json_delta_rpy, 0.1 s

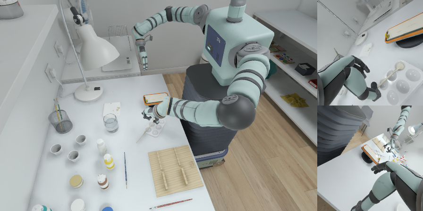R 416 -247 126, 0 0 -100, -1 100 0, 81, tips 13 -16 101, 18 94 102, 3 95 103. L 453 182 80, 1 0 -100, -74 67 -1, 18, tips 14 -18 90, 14 -61 92, 5 -36 62. Base. Camera 546 694 756, -17 -66 -73, -98 21 4

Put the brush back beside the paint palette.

{"left": {"position": {"x": -4.8, "y": 0.1, "z": 18.4}, "grip": 0.33, "thumb": {"thumb_x": -1.0, "thumb_y": 2.8, "thumb_z": 1.0}, "index": {"index_x": -0.3, "index_y": -3.2, "index_z": 0.0}}}
